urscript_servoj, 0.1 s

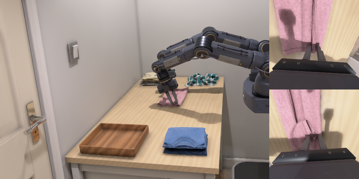R joints -19 76 -36 42 16 77 -88, 632 -115 31, -14 0 -99, 99 0 -14, 29. L joints 1 70 19 53 -33 85 -66, 565 122 28, -34 0 -94, -94 0 34, 21. Torso joints 481. Base. Camera 257 1844 634, 29 -91 -28, -96 -28 -8
servoj([-0.3382, 1.3299, -0.6271, 0.7317, 0.2855, 1.3458, -1.5341]) # right
rq_move(188) # right
servoj([0.0165, 1.2205, 0.3294, 0.9166, -0.5774, 1.4892, -1.1581]) # left
rq_move(207) # left
set_torso([0.481])
set_base([0.000, 0.000, 0.0000])

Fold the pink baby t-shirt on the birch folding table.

servoj([-0.3532, 1.3301, -0.6584, 0.7384, 0.3119, 1.2968, -1.5418]) # right
servoj([0.0174, 1.1861, 0.3282, 0.9627, -0.5999, 1.4051, -1.1441]) # left
rq_move(187) # left
set_base([0.000, 0.000, 0.0006])
